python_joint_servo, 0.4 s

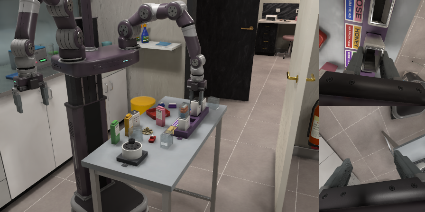R joints 59 20 25 105 0 30 -59, 245 -495 263, 0 0 -100, 0 100 0, 94. L joints 13 54 17 88 -1 20 -85, 468 281 109, 0 1 -100, 96 29 0, 39. Torso joints 903. Base. Camera 1335 -962 696, -62 68 -38, 74 67 -1
right.servo_j([1.029, 0.351, 0.434, 1.831, 0.000, 0.527, -1.030])
right.gripper.move(0.094)
left.servo_j([0.221, 0.950, 0.304, 1.537, -0.017, 0.347, -1.483])
left.gripper.move(0.039)
torso.move(0.903)
base.move(0.000, 0.000, 0.000)

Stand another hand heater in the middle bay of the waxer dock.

right.servo_j([1.027, 0.350, 0.434, 1.831, -0.002, 0.527, -1.026])
left.servo_j([0.222, 1.010, 0.308, 1.492, -0.021, 0.332, -1.480])
left.gripper.move(0.028)
